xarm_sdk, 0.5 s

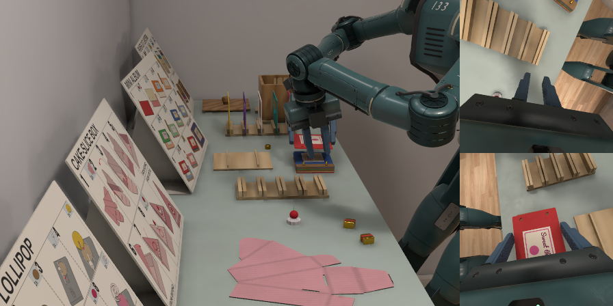R 384 -79 67, 5 64 -77, 100 -3 3, 93. L 408 193 121, -18 -22 -96, -97 -13 21, 25. Base. Camera 644 1780 597, -3 -96 -29, -100 3 -2
right.set_servo_cartesian([384.4, -79.3, 67.4, 177.7, -40.0, 89.6])
right.set_gripper_position(721)
left.set_servo_cartesian([408.5, 192.8, 120.9, 167.5, -11.0, -80.2])
left.set_gripper_position(197)
base.move(0.0, 0.0, 0.0)

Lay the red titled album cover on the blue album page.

right.set_servo_cartesian([382.8, -81.9, 49.5, 179.1, -40.0, 88.2])
right.set_gripper_position(693)
left.set_servo_cartesian([385.2, 232.2, 91.7, 179.5, -0.3, -89.1])
base.move(-0.2, -0.1, 0.0)
